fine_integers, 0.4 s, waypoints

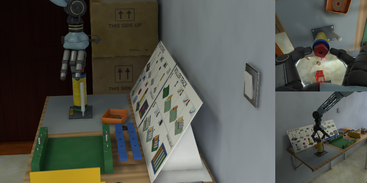R 409 754 184, 0 1 -100, 16 -99 -1, 52, tips 0 -39 161, 30 125 157, 0 37 164, -30 124 158. Camera 1218 -961 723, -29 90 -32, 95 30 -1
40876,75368,18430,-31244,-2469,-78,5249,0,-3906,16120,3034,12467,15695,0,3673,16356,-3034,12392,15776

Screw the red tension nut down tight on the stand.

40723,75402,18462,-28314,-13476,-134,4589,0,-3420,15827,3034,12384,15747,0,3273,16056,-3034,12478,15688
